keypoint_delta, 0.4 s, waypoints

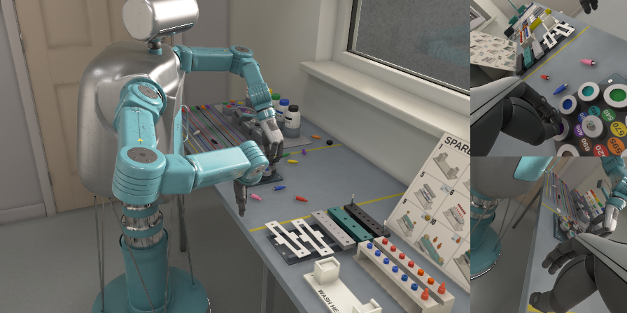R 25 654 1004, 0 100 0, 0 0 100, 42, tips 15 18 124, 24 75 125, 7 75 125. L 128 666 1303, -1 100 2, -54 -2 84, 0, tips 13 -39 123, 24 -48 125, 6 -49 124. Base. Camera 725, 1 45 89, 100 -1 0

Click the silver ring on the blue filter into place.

R499499500501501504501501495t500500500i500500500m500500499 L483501463501500501501500501t500497499i499500500m500501500 B500501500
